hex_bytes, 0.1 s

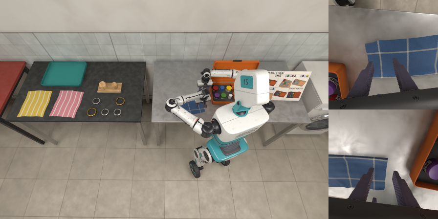R 353 1424 949, 2 98 -19, 100 -1 6, 47. L 318 1430 838, 2 99 17, -98 6 -21, 47. Base. Camera 1530, -1 87 48, 100 1 0

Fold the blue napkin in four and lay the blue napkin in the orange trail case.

7F58028178047F27D0A257E075C8127D97D685DA19800800800
